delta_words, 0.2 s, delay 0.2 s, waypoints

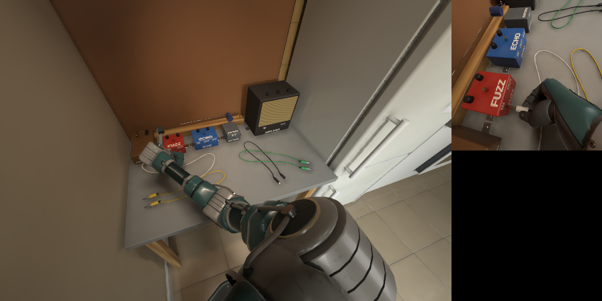R -263 640 539, -47 73 50, 88 42 22, 1, tips 15 35 125, 16 58 126, 6 45 63, -10 43 56, -22 42 51. Base. Head -46 47. Camera 684, 0 74 68, 100 0 0

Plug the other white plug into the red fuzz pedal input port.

R left 1 away 4 tipaway 0 close 1t502512496i502488496m500500500r500500500l501499501 B500500500
